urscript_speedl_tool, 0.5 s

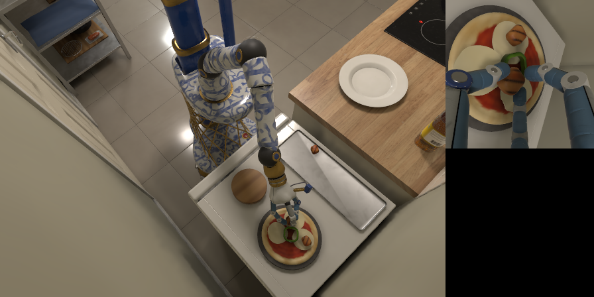R 121 1047 199, 27 65 -71, -72 -35 -60, 24, tips 0 -22 146, 13 8 144, -20 11 146. Base. Camera 1135, -10 90 42, 99 11 0

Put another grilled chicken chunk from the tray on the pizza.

speedl(in_tool([-0.082, 0.082, 0.054, 0.15, 0.08, -0.14]), a=5)
rq_move(240)
set_thumb([0.000, 0.000, 0.000])
set_index([0.000, 0.000, 0.000])
set_middle([0.000, 0.000, 0.000])
set_base([0.000, 0.000, 0.000])
